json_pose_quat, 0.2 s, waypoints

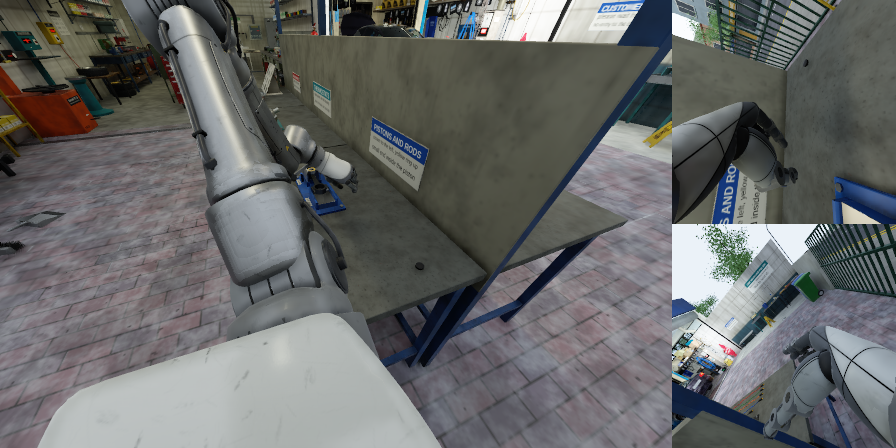R 582 37 498, 32 92 -22, 93 -35 -11, 104, tips 9 -10 133, 25 112 135, 7 113 135, -11 113 131. L 328 698 129, 46 37 -81, -67 74 -5, 21, tips 14 -24 134, 17 -76 136, 7 -47 80, -11 -43 71. Base. Head 71 40. Camera 81 82 535, 24 72 -65, 95 -32 0
{"right": {"position": [0.582, 0.037, 0.498], "rotation": [0.389, -0.661, -0.417, -0.488], "gripper": 0.104, "thumb": [0.009, -0.010, 0.133], "index": [0.025, 0.112, 0.135], "middle": [0.007, 0.113, 0.135], "ring": [-0.011, 0.113, 0.131]}, "left": {"position": [0.328, 0.698, 0.129], "rotation": [0.295, -0.352, 0.884, 0.090], "gripper": 0.021, "thumb": [0.014, -0.024, 0.134], "index": [0.017, -0.076, 0.136], "middle": [0.007, -0.047, 0.080], "ring": [-0.011, -0.043, 0.071]}, "base": [0.000, 0.000, 0.000], "head": [1.244, 0.706]}

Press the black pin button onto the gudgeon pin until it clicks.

{"right": {"position": [0.582, 0.037, 0.497], "rotation": [0.389, -0.660, -0.417, -0.488]}, "left": {"position": [0.350, 0.637, 0.129], "rotation": [0.300, -0.251, 0.919, 0.052], "thumb": [0.015, -0.024, 0.134], "ring": [-0.011, -0.043, 0.070]}, "head": [1.242, 0.706]}
